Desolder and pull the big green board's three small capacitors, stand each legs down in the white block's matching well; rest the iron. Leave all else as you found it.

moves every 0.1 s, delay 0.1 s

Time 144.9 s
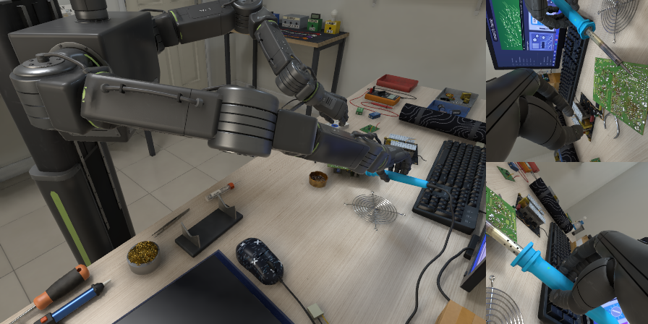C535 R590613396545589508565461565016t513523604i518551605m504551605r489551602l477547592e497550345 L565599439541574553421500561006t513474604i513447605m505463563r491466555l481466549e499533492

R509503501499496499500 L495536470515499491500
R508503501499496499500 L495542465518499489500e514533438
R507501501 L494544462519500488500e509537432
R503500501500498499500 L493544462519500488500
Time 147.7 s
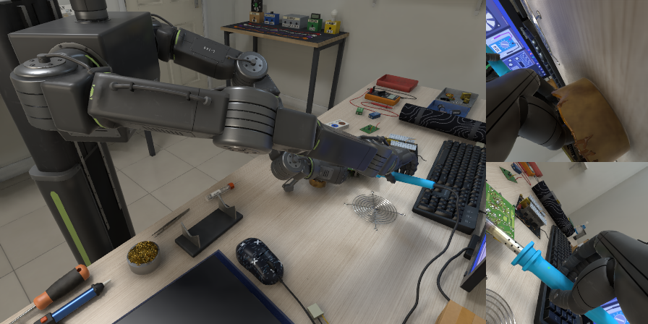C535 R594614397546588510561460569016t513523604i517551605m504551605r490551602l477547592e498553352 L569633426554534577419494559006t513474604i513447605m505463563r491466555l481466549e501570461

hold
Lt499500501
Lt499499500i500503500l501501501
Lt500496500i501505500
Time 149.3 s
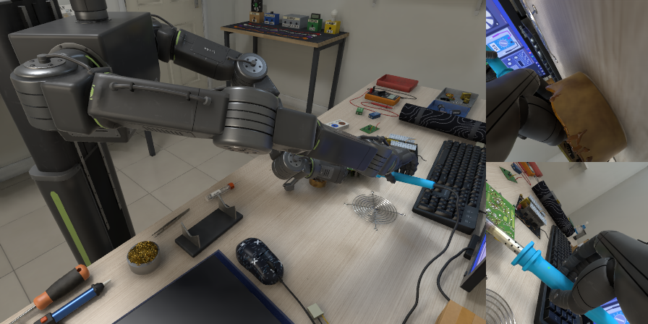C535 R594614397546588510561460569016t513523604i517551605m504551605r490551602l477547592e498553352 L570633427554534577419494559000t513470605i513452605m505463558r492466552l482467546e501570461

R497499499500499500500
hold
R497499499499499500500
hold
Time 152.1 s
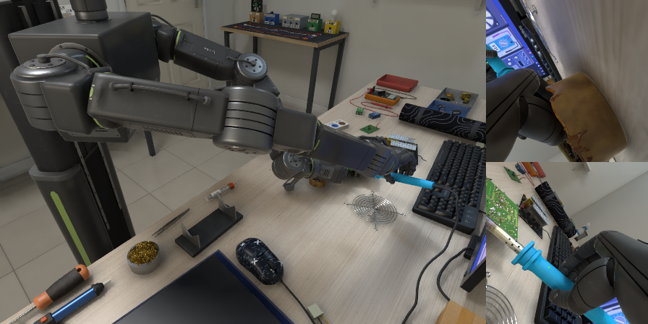C535 R594615396546588509559461571016t513523604i518551606m504551605r490550602l477547592e498553351 L570633427554534577419494559000t513470605i513452605m505463557r492466551l482467546e501570461

hold
hold
hold
hold
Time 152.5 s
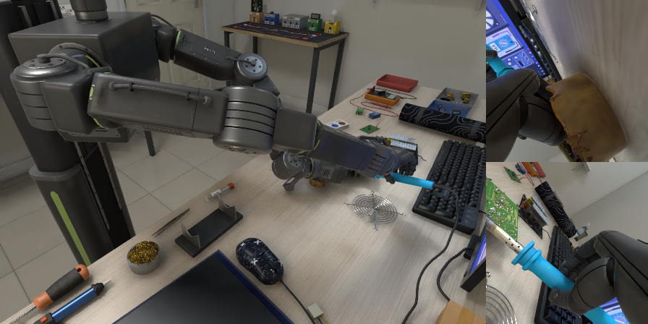C535 R594615396546588509559461571016t513523604i518551606m504551605r490550602l477547592e498553351 L570633427554534577419494559000t513470605i513452605m505463557r492466551l482467546e501570461

hold
hold
hold
hold
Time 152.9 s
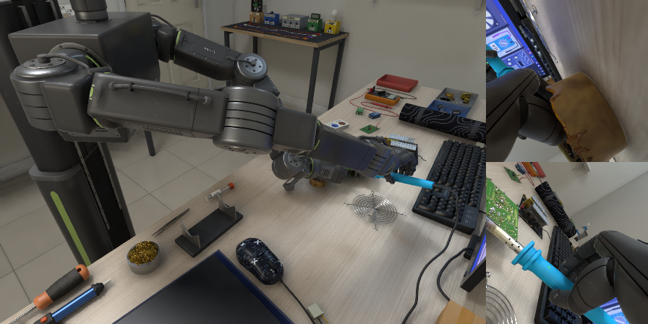C535 R594615396546588509559461571016t513523604i518551606m504551605r490550602l477547592e498553351 L570633427554534577419494559000t513470605i513452605m505463557r492466551l482467546e501570461

hold
Rt498514496
hold
hold
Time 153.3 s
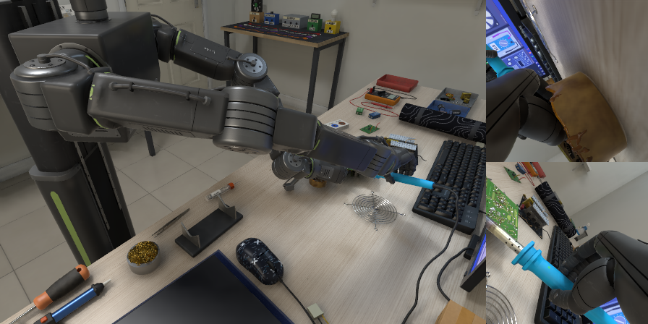C535 R594615396546588509559461571016t513523604i518551606m504551605r490550602l477547592e498553351 L570633427554534577419494559000t513470605i513452605m505463557r492466551l482467546e501570461

hold
hold
hold
hold
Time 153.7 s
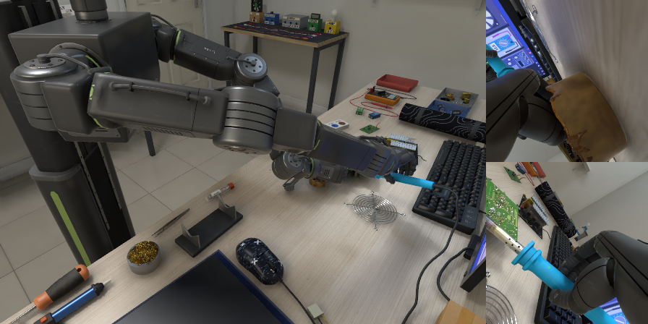C535 R594615396546588509559461571016t513523604i518551606m504551605r490550602l477547592e498553351 L570633427554534577419494559000t513470605i513452605m505463557r492466551l482467546e501570461

hold
hold
L499499500499501502500
L498500500499501504500
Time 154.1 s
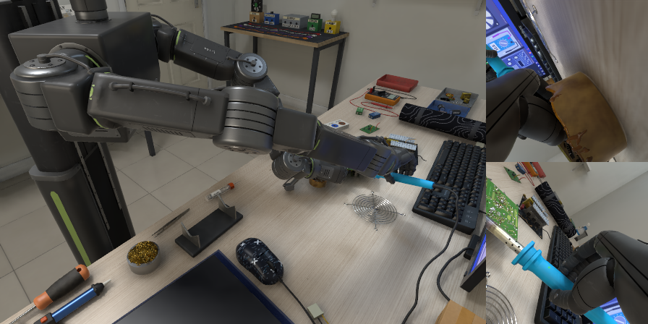C535 R594615396546588509559461571016t513523604i518551606m504551605r490550602l477547592e498553351 L570633427554534577419494559000t513470605i513452605m505463557r492466551l482467546e501570461

hold
L498500500499501502500
hold
hold
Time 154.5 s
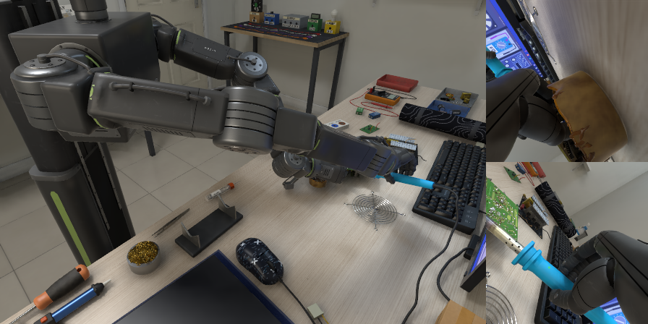C535 R594615396546588509559461571016t513523604i518551606m504551605r490550602l477547592e498553351 L569634427553537576420492560000t512470605i513452605m505463557r492466551l482467546e501569462

hold
L499500501500500501500
L499500501499500502500
L499501501499500504500
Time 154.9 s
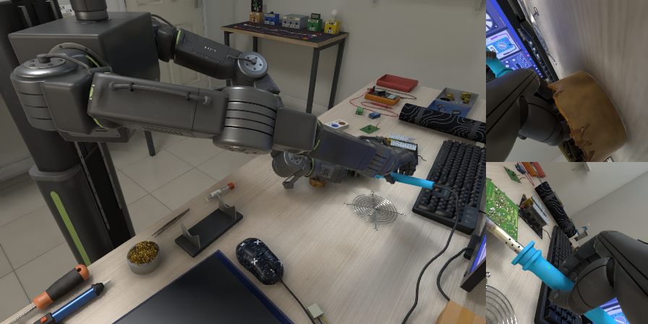C535 R594615396546588509559461571016t513523604i518551606m504551605r490550602l477547592e498553351 L569634427554537576421492560000t512470605i513452605m505463557r492466551l482467546e501569463

L499501500498501505500
L499501500498501505500
L499500500498501504500
L499500501
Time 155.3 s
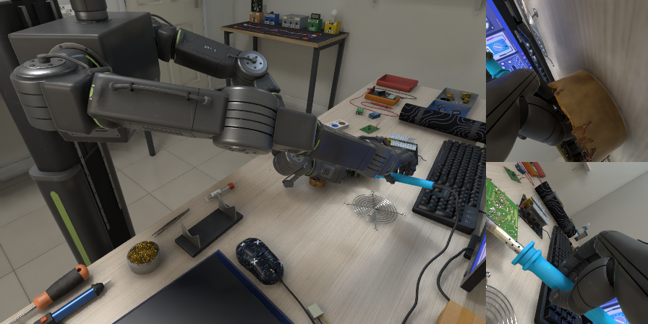C535 R594615396546588509559461571016t513523604i518551606m504551605r490550602l477547592e498553351 L569634427552541575421490561000t512470605i513452605m505463557r492466551l482467546e501569464

hold
hold
hold
R498497500 L498499498499501503500
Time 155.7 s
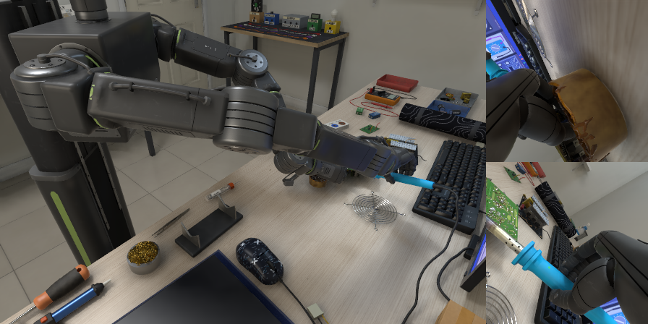C535 R594615396546588509559461571016t513523604i518551606m504551605r490550602l477547592e498553351 L569635427552543574422488561000t512470605i513452605m505463557r492466551l482467546e501568464

R498494499 L497498495497501506500
R499490499 L496497492494502510500
R499488498 L495496489491503512500
R497488500500501500500 L495494488490504513500
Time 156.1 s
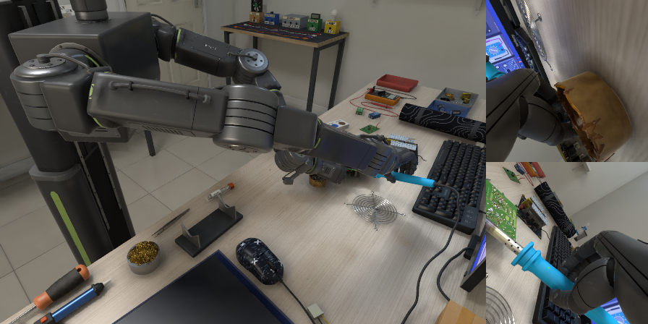C535 R594613396547588509559461571016t513523604i518551606m504551605r490551602l477547592e498552351 L569635425550548572423486562000t512470605i513452605m505463557r492466551l482467546e502568465

R494490503500502500500 L494491487491504513500
R490493507500504500500 L495484488494503509500
R486497511500506501500 L494477489496502506500
R483500513500507501500 L490474492497502503500e504481506
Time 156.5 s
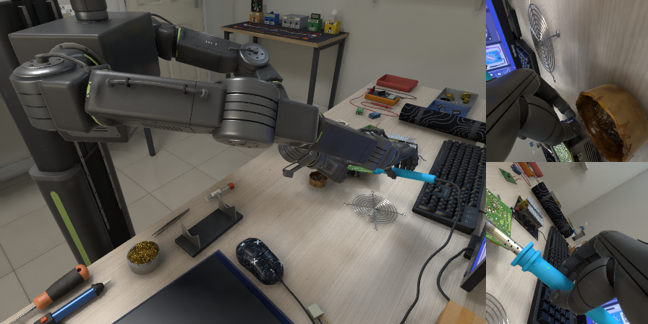C535 R593610397547588508561461569016t513523604i518551606m504551605r490551602l477547592e497548348 L567632421545561565428482567000t512470605i513452605m505463557r492466551l482467546e503563468

R483500514500507500500 L484474494496503503500e503480513
R484501513500506500500 L475478498494506504500
R487500511501505500500 L466483502491508505500
L458488506489511507500
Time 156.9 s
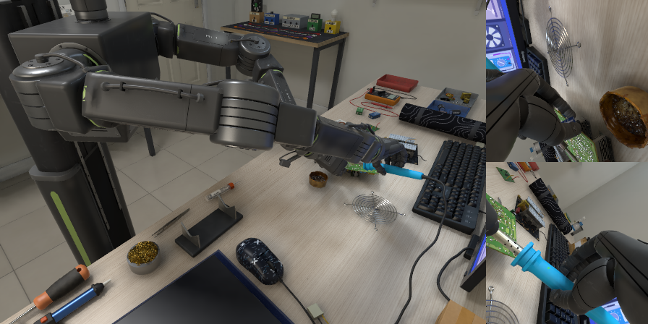C535 R589611401547588505566462564016t513523604i518551606m504551605r490551602l477547592e497548345 L563625419545565561431483570000t512470605i513452605m505463557r492466551l482467546e503558472

R494499504 L452490508487512508500
L449492510486513509500
L447493510485513509500e485496550
L446494510485513509500e483496547
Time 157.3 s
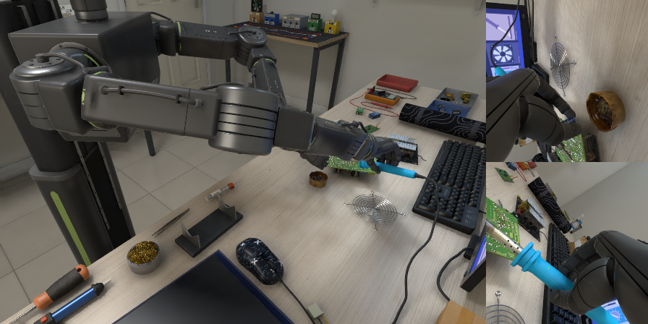C535 R586611402546588504568461562016t513523604i518551606m504551605r490551602l477547592e497549344 L547622420547577543443489582000t512470605i513452605m505463557r492466551l482467546e500555491

R499499500 L448494510485513509500
L455495508487512508500
L464496507490509507500
Rt500515496m500497499r500499500 L477498504494506505500
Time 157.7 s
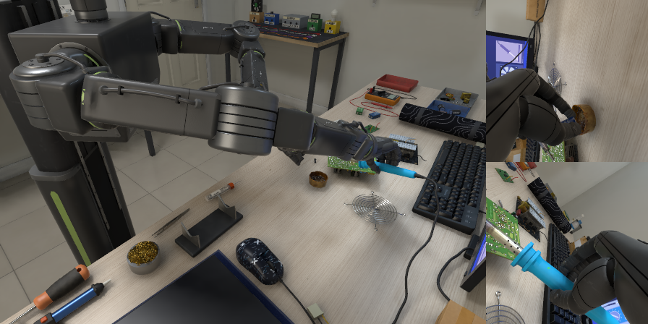C535 R587611403547588504568461562016t513523604i518551606m504551605r490551602l477547592e497549344 L533620422545585526455497589000t512470605i513452605m505463557r492466551l482467546e495555501

hold
hold
hold
hold
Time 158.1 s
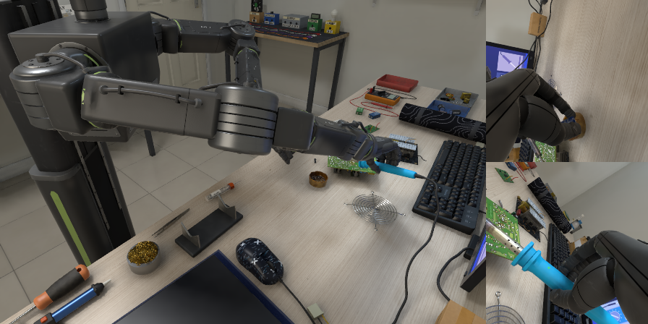C535 R587611403546588504568461562015t513523604i518551606m504551605r490551603l477547592e497549344 L528620423543588519459500591000t512470605i513452605m505463557r492466551l482467546e493555506

hold
hold
hold
R499499499 Lt502494498i501507498m500500499l500499499
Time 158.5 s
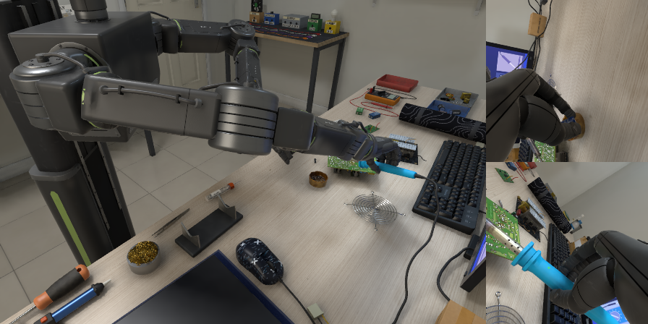C535 R587611403547588504568461562015t513523604i518551606m504551605r490551603l477547592e497549344 L528620423542589519460500591000t512470605i513452605m505463557r492466551l482467546e493555506

hold
hold
hold
hold
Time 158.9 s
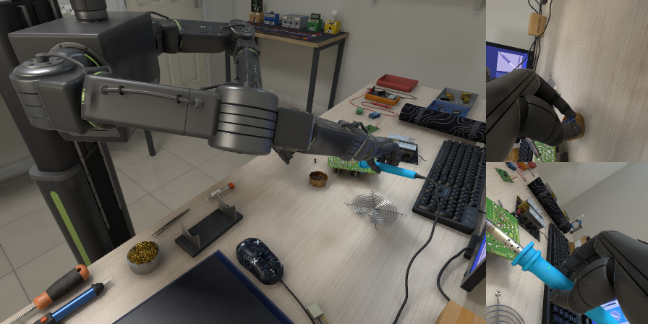C535 R587611402547588504568461562015t513523604i518551606m504551605r490551603l477547592e497549344 L528620423542589519459500591000t513471604i513453606m505463557r492466551l482466545e493555506

hold
hold
R498499499 B500502499
hold
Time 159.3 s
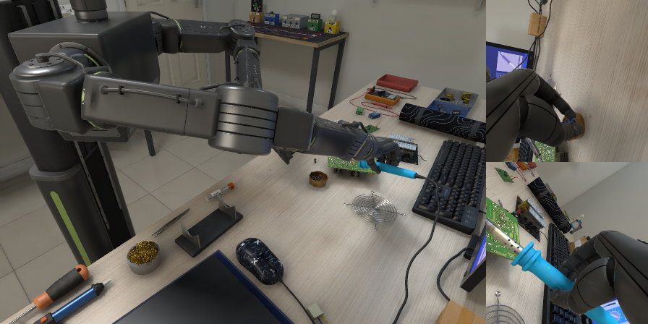C535 R587611402547588504568461562015t513523604i518551606m504551605r490551603l477547592e497549344 L528620423542589519459500591000t513471604i513453606m505463556r492466551l482466545e493555506

R498499499 B500503498
R498499498 B501504498
B501504498
R498499498499499500500 B500504498
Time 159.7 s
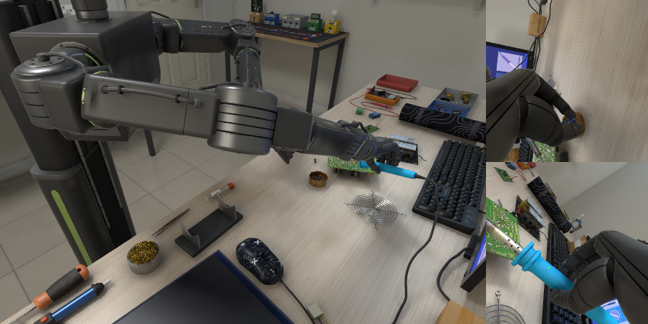C535 R587611402547588504568461562015t513523604i518551606m504551606r490551603l477547592e496549345 L528620424543589519460500592000t513471604i513453606m505463556r492466551l482466545e494555507

B500505497
R497498497 B501506496
R498499497500499500500 B501507496
R498500497 B500507496
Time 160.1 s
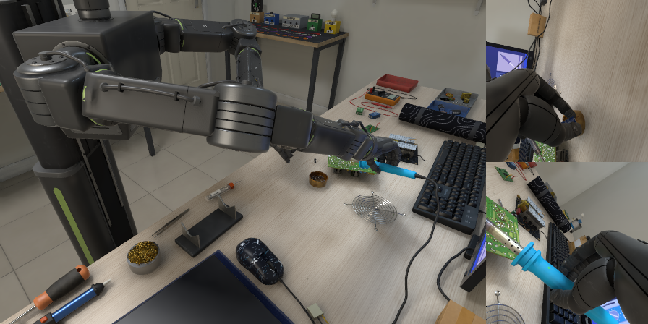C535 R587611402547588503568462562015t513523604i518551606m504551606r490551603l477547592e496549346 L528620425543588519461500592000t513471604i513453606m505463556r492466551l482466545e495555508

R498499497500499500500 B500507496
R497498497 B501508496
R497498496500498500500 B501509496
R497500496 B501509495
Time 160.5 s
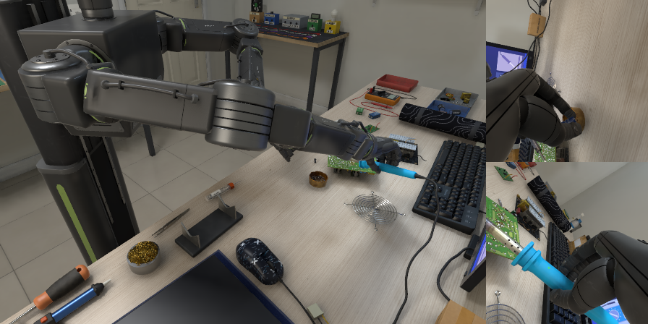C535 R587611402547588503569462562015t513523604i518551606m504551606r490551603l477547592e495549347 L529620426543589518462500592000t513471604i513453606m505463556r492465551l482466545e496555510

R497499496500498500500 B501509494
R497499495 B501510494
R497499495500498500500 B501511494
R497499496 B501511494
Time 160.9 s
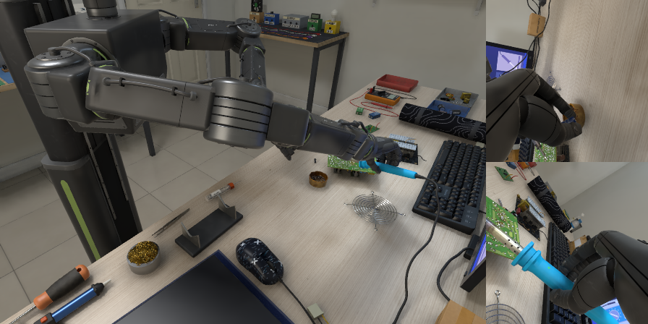C535 R587611402546589503568462562015t513523604i518551606m504551606r490551603l477547592e495548348 L530620428543589517463500593000t513471604i513453606m505463556r492466551l482466545e498555513

R497499496500498500500 B501512494
R497499495 B501512493
R497499495500498500500 B501513493
R497499494500498500500 B502513493
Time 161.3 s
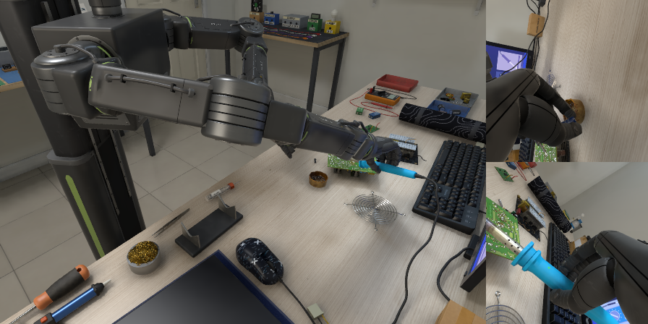C535 R587611403546589503568462562015t513523604i518551606m504551606r490551603l477547592e494548350 L531620431543589517465500594000t513471604i513453606m505463556r492466551l482466545e501555516

R496499494500498500500 B502513493
R497499494500498500500 B501513492
R496499494500498500500 B501514492
R496498494500498500500 B502515492
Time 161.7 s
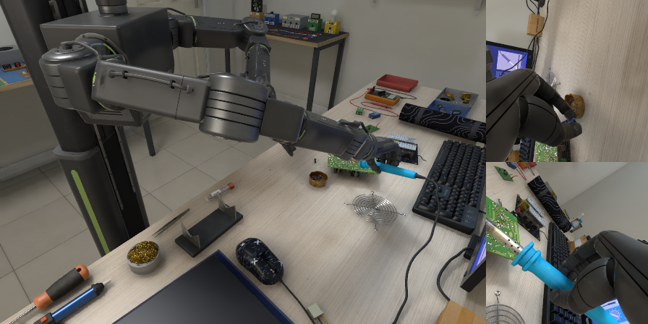C535 R587611402546589503569462562015t513523604i518551606m504551606r490551603l477547592e493548352 L532620434544589516467500594000t513471604i513453606m505463556r492466551l482466545e504555520

R496499494500498500500 B502515492
R497500494500497500500 B501515491
R497499493 B501516491
R496498493500497499500 B502516491
